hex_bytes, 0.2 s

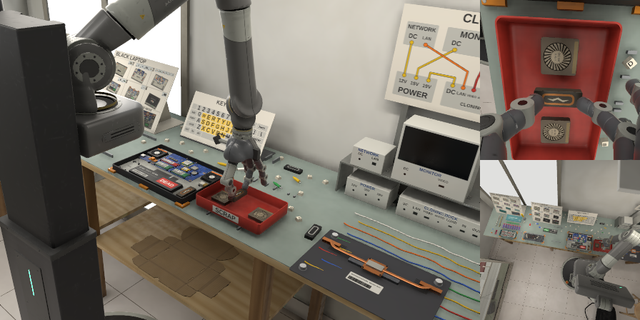R 35 691 1193, 0 100 0, 61 0 79, 43, tips 0 -34 176, 30 94 177, 0 33 178, -30 95 177. Base. Camera 768, 2 45 89, 100 -6 0

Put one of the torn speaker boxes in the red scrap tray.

801800912800800800D03800800800800800800800800800800800800800800800
